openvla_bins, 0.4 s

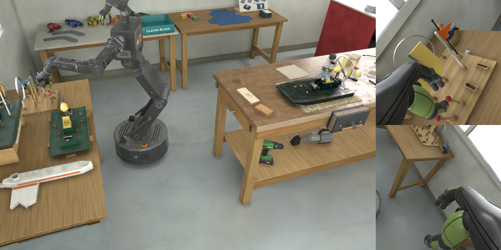R -707 -888 2613, -1 79 61, -66 46 -60, 64, tips 15 7 124, 24 86 125, 6 87 126, -10 41 66, -21 39 59. L -961 -267 2052, -1 78 62, 98 14 -15, 27, tips 15 -25 124, 24 -67 125, 6 -68 125, -10 -40 66, -21 -39 60. Base. Camera 1231, 1 -78 -62

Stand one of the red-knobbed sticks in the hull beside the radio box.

128 128 128 128 128 128 172 128 128 128 128 128 128 128 128 128 128 128 128 128 128 128 129 141 137 128 128 128 71 128 128 128 128 128 128 128 128 128 128 128 128 128 128 128 128 128 128
